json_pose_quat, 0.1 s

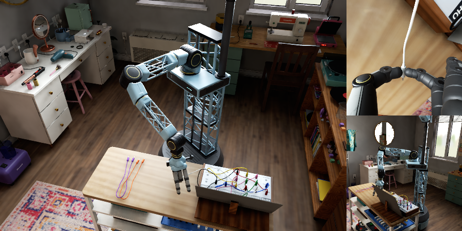R 538 492 52, 5 13 -99, 32 93 14, 4, tips 0 -16 158, 30 109 169, 0 11 160, -30 103 172. Base. Camera 1189 1318 1410, -46 -62 -63, -80 60 0
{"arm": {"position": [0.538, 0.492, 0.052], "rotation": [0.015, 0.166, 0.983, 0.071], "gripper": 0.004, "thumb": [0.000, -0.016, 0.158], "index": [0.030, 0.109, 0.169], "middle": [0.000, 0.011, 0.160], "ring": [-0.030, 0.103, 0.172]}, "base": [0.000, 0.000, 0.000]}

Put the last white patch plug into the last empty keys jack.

{"arm": {"position": [0.538, 0.492, 0.053], "rotation": [0.015, 0.168, 0.983, 0.071], "gripper": 0.000, "thumb": [0.000, -0.008, 0.153], "index": [0.030, 0.108, 0.170], "middle": [0.000, -0.002, 0.153], "ring": [-0.030, 0.099, 0.174]}}
